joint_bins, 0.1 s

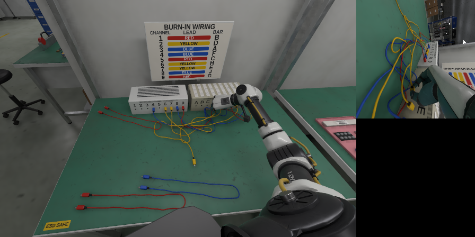R joints 24 49 77 81 -65 -98, 552 -500 874, 57 -20 -80, 33 94 0, 1, tips 15 36 124, 16 59 125, 7 45 62, -10 43 56, -22 42 51. Torso joints 334. Base. Head -25 44. Camera 87 -40 1435, 62 -30 -73, -42 -91 2

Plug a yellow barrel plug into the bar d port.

132 127 124 128 124 125 0 128 128 128 128 128 128 128 128 128 128 128 128 128 128 128 128 128 128 128 128 128
